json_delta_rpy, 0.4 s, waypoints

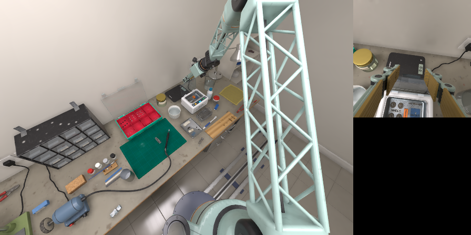R 935 450 1016, 30 49 -82, 86 -51 0, 68. Base. Camera 47 234 1758, 53 19 -83, 34 -94 0

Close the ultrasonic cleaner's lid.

{"arm": {"position": {"x": -0.1, "y": 0.1, "z": 0.2}, "grip": 0.26}}
